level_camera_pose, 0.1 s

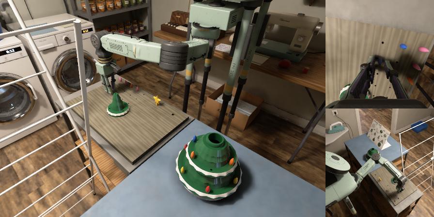R -262 543 828, 0 100 0, 56 0 83, 24. Base. Camera 591, 0 63 77, 100 -1 0
R434636457500600500556500583024 B500500500

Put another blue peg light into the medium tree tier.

R434636457500600500556500583006
